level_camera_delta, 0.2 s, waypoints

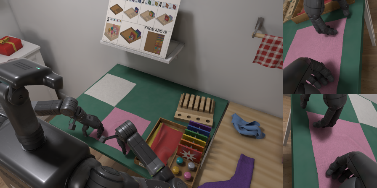R -121 933 639, 6 99 -16, -33 17 93, 47, tips 15 16 124, 21 78 126, 4 78 126, -13 79 122, -27 81 109. L -285 934 722, -17 99 -2, -97 -17 -15, 46, tips 15 -16 124, 22 -76 125, 4 -78 125, -12 -78 122, -28 -81 110. Base. Camera 956, -2 67 74, 100 3 0

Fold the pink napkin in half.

R499495498502492501509t500497500i500505499m500503499r500503500l500502500 L502495499500508498509t500504500i499495500m500497500r500496500l500497500 B500500500
